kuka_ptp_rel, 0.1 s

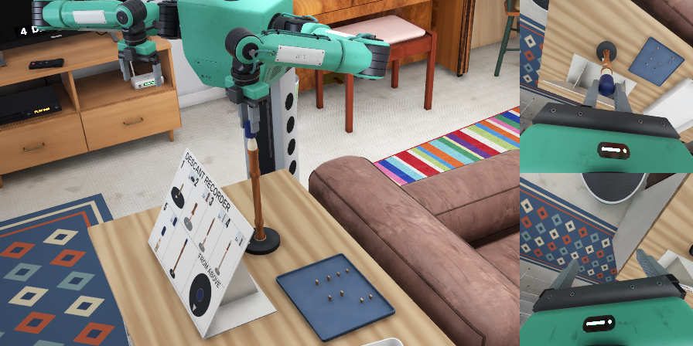R joints 107 40 -81 127 -68 98 -91, 404 -128 324, 0 0 -100, 0 100 0, 110. L joints 108 54 -86 89 101 -108 17, 606 370 372, 0 0 -100, 33 95 0, 28. Torso joints 622. Base. Camera 1870 1170 1180, -72 -44 -54, -49 87 -6

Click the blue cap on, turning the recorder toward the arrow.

L: PTP_REL {A1 -0.45, A2 0.25, A3 -0.04, A4 0.39, A5 -0.22, A6 0.43, A7 0.05}
L: GRIP(18.4)
